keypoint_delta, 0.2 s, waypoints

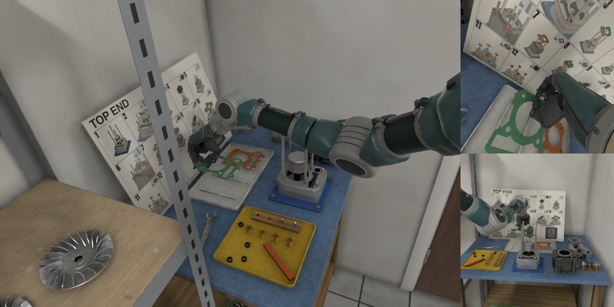R -132 555 776, -2 100 2, -88 -3 47, 1, tips 18 34 107, 19 56 108, 6 44 66, -10 41 59, -21 40 54. Base. Camera 1443, -6 57 82, 99 10 0

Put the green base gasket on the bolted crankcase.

R525421504497500502505500497t500503499i500497499m500500500r500500500l501499501 B499499499
